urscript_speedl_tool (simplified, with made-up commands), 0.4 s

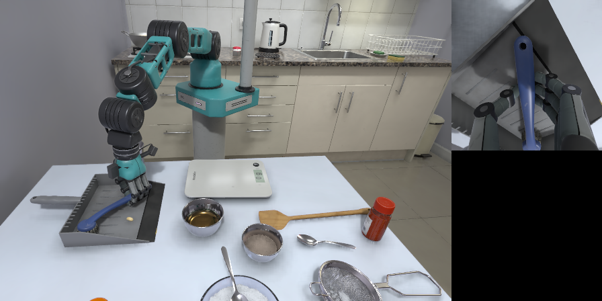R -237 444 523, -5 100 -3, 87 3 -49, 17, tips 0 -16 122, 19 16 123, 0 16 123, -19 14 123. Camera 465, 1 50 87, 100 -3 0

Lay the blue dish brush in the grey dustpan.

speedl(in_tool([0.000, 0.000, -0.006, 0.00, 0.00, 0.00]), a=5)
rq_move(207)
set_thumb([0.000, -0.025, 0.009])
set_index([0.000, 0.015, 0.004])
set_middle([0.000, 0.016, 0.005])
set_ring([0.000, 0.016, 0.004])
